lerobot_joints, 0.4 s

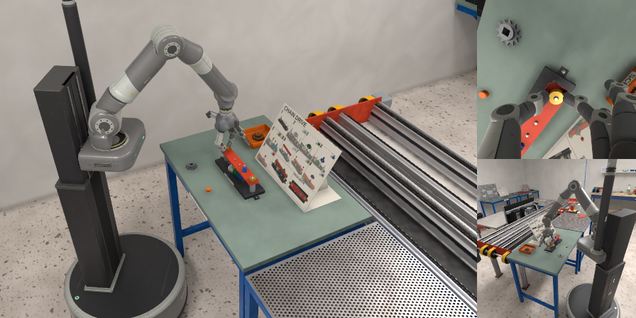R joints -14 37 20 111 -31 42 -25, 496 259 96, 0 0 -100, 47 88 0, 22, tips 0 -25 176, 30 95 176, 0 21 178, -30 97 175. Torso joints 797. Base. Camera 704 -1501 1352, -7 80 -60, 100 9 0
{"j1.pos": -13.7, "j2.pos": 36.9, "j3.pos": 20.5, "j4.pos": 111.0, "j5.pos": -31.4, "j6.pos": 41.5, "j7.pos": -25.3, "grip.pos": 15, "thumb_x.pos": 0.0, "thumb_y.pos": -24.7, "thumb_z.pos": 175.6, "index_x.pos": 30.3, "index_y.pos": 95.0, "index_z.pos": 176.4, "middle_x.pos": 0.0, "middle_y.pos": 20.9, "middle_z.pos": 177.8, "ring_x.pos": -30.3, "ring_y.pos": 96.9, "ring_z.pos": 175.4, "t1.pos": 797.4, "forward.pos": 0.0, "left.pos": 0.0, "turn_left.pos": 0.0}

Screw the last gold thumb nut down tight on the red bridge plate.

{"j1.pos": -23.4, "j2.pos": 35.3, "j3.pos": 8.5, "j4.pos": 111.0, "j5.pos": -18.8, "j6.pos": 40.0, "j7.pos": 16.6, "grip.pos": 5, "thumb_x.pos": 0.0, "thumb_y.pos": -11.0, "thumb_z.pos": 171.0, "index_x.pos": 30.3, "index_y.pos": 94.4, "index_z.pos": 176.7, "middle_x.pos": 0.0, "middle_y.pos": -0.4, "middle_z.pos": 169.5, "ring_x.pos": -30.3, "ring_y.pos": 94.7, "ring_z.pos": 176.1, "t1.pos": 797.4, "forward.pos": 0.0, "left.pos": 0.1, "turn_left.pos": 0.0}
